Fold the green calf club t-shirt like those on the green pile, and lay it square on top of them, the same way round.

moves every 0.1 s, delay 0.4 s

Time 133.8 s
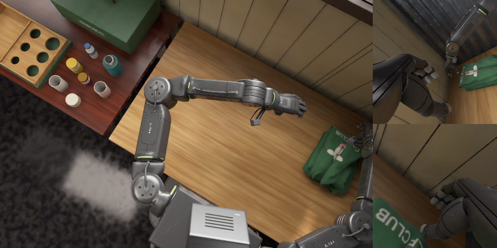C580 R683784293504600508551491586039t512513604i518565605m503565605r489566602l477568592e635724205 L588724298537593496408537511049t513491605i518430605m503430605r489429602l476427592e480715311

hold
R496497496500502500500
R494495493500505500500r500499500l500499500
R492491488499509500500
R489488484499512501500t500501500
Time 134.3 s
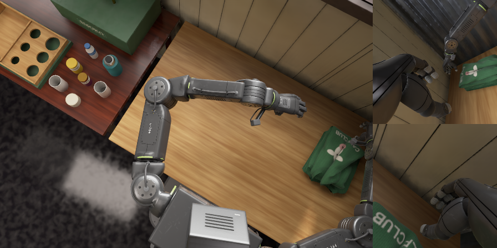C580 R683780292505599509551489586039t512513604i518565605m503565605r489566602l477568592e636722203 L588724298537593496408537511049t513491605i518430605m503430605r489429602l476427592e480715311

R486487479498515502500i500499500m500499500
R485485476499517502500t500500501i500500501m501500500r500499500l500499500
R484486475498518502500t500505500i500498500m500499500
R484486475498519502500t500501500m500499500r500499500
R484487475498519502500t500504500i500497500m500498500
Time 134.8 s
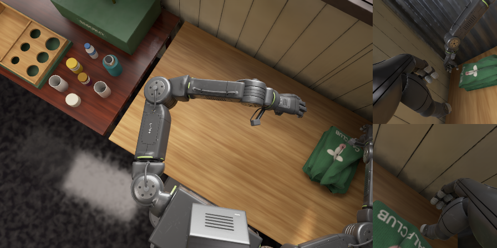C580 R680777288505600507561491579039t512514604i518565605m503565605r489565602l476567592e638719197 L588724298537593496408537511049t513491605i518430605m503430605r489429602l476427592e480715311

R484488476499519501500t500499500i499500500m501500500r500499500l500499500e502491487
R484490476499519501500i500499500m500499500
R484493476498519502500t500500499r500498500l500498500
R484495477498519502500t500501500m500498500r500499500
R485497477498519502500i500499500m500498500r500498500l501498500
